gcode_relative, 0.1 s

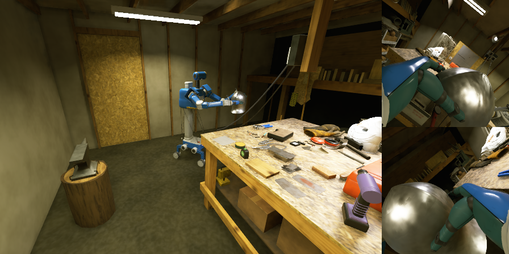R 732 -174 1113, -7 99 -13, 100 7 -1, 96, tips 4 -22 117, 18 112 121, 2 111 124. L 723 -7 1158, 3 -99 -12, -100 -2 -9, 96, tips 14 22 119, 21 -106 124, 4 -112 124. Base. Camera 1295 -2284 1553, -48 80 -35, 86 51 0

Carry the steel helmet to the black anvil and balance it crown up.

T1 G91 G1 X0.1 Y0.6 Z0.0
T2 G91 G1 X0.1 Y0.6 Z-0.1
M100 (base) -0.2 -1.5 0.0
